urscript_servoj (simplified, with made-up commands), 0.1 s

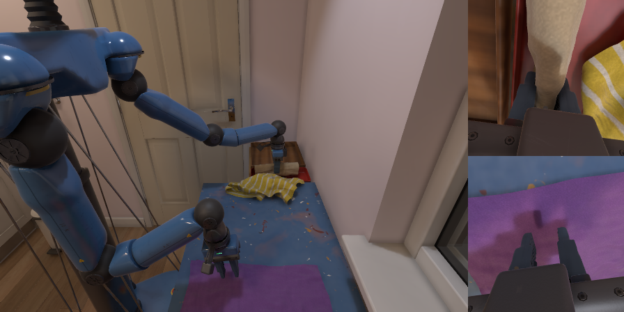R joints -11 -3 123 -2 -110 -80, 424 -156 867, 17 0 -99, 99 0 17, 30. L joints 24 42 49 1 -92 -24, 618 455 831, 0 -1 -100, 0 -100 1, 26. Torso joints 664. Base. Camera 494 -612 1504, -7 87 -48, 100 6 -5
right: servoj([-0.1952, -0.0558, 2.1397, -0.0393, -1.9140, -1.3910])
right: rq_move(174)
left: servoj([0.4233, 0.7376, 0.8556, 0.0124, -1.5975, -0.4250])
left: rq_move(183)
set_torso([0.664])
set_base([0.000, 0.000, 0.0000])

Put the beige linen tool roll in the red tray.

left: servoj([0.4289, 0.7436, 0.8296, 0.0362, -1.5889, -0.4306])
left: rq_move(190)
set_base([0.000, 0.000, -0.0001])
